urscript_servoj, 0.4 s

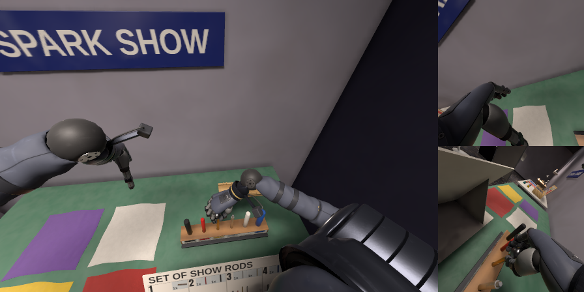R joints -4 46 -15 125 70 -71 -41, 348 -179 952, -1 6 -100, 28 96 6, 8, tips 17 44 122, 22 67 127, 3 66 126, -13 80 122, -28 83 109. L joints 89 28 -76 113 57 -97 79, 517 48 1204, 0 0 -100, -100 0 0, 96, tips 15 12 123, 21 -106 124, 4 -106 125, -13 -107 122, -28 -104 102. Torso joints 830. Base. Head -30 40. Camera 124 -43 1551, 66 -39 -64, -50 -86 0
servoj([-0.0612, 0.7997, -0.2645, 2.1736, 1.2257, -1.2338, -0.7107]) # right
rq_move(234) # right
set_thumb([0.017, 0.044, 0.122]) # right
set_index([0.022, 0.067, 0.127]) # right
set_middle([0.003, 0.066, 0.126]) # right
set_ring([-0.013, 0.080, 0.122]) # right
set_little([-0.028, 0.083, 0.109]) # right
servoj([1.5544, 0.4881, -1.3302, 1.9774, 1.0011, -1.7015, 1.3791]) # left
rq_move(0) # left
set_thumb([0.015, 0.012, 0.123]) # left
set_index([0.021, -0.106, 0.124]) # left
set_middle([0.004, -0.106, 0.125]) # left
set_ring([-0.013, -0.107, 0.122]) # left
set_little([-0.028, -0.104, 0.102]) # left
set_torso([0.830])
set_base([0.000, 0.000, 0.0000])
set_head([-0.5290, 0.6988])

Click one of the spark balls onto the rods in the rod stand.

servoj([-0.0453, 0.7907, -0.2761, 2.1708, 1.2179, -1.2404, -0.7014]) # right
rq_move(133) # right
set_thumb([0.015, 0.018, 0.124]) # right
set_index([0.021, 0.078, 0.126]) # right
set_middle([0.004, 0.081, 0.126]) # right
set_ring([-0.013, 0.094, 0.122]) # right
set_little([-0.028, 0.095, 0.107]) # right
set_base([0.000, 0.000, 0.0002])
